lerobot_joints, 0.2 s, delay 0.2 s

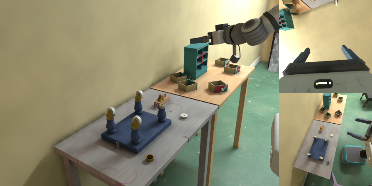R joints -16 -17 144 -106 46 -51, 475 -43 472, 84 -48 -26, 50 87 2, 110. Torso joints 559. Camera 255 981 710, 41 -81 -42, -90 -44 -4
{"j1.pos": -15.7, "j2.pos": -17.2, "j3.pos": 144.2, "j4.pos": -106.5, "j5.pos": 45.8, "j6.pos": -51.2, "grip.pos": 100, "t1.pos": 558.7}

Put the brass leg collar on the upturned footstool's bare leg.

{"j1.pos": -15.7, "j2.pos": -17.1, "j3.pos": 144.4, "j4.pos": -106.8, "j5.pos": 45.9, "j6.pos": -50.7, "grip.pos": 100, "t1.pos": 515.9}
